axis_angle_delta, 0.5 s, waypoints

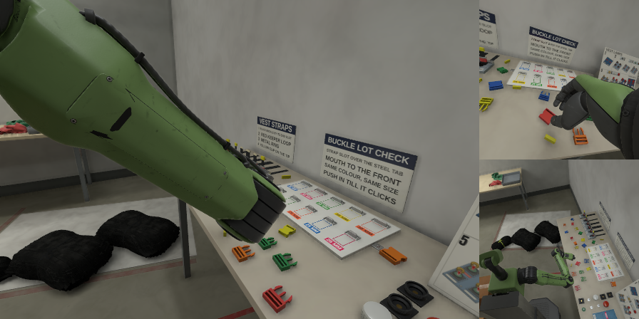R 379 -490 142, 23 -21 -95, -32 -94 13, 19, tips 15 30 125, 24 64 125, 6 64 125, -10 40 66. Base. Camera -201 -279 439, 87 -38 -32, -40 -92 1

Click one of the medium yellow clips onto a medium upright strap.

position: 0.1 0.0 -0.1; rotation: -0.44 0.89 -0.14 0.1; gripper: 2.0; thumb: 0.0 0.0 0.0; index: 0.0 0.0 0.0; middle: 0.0 0.0 0.0; ring: 0.0 0.0 0.0
base: -2.4 0.0 1.0
